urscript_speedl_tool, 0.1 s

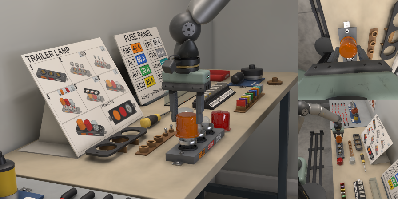R 83 324 1165, 0 100 0, -90 0 43, 55. Camera 425, -1 23 97, 100 4 0

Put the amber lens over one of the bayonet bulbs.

speedl(in_tool([-0.001, 0.003, 0.008, 0.00, 0.00, 0.00]), a=5)
rq_move(140)
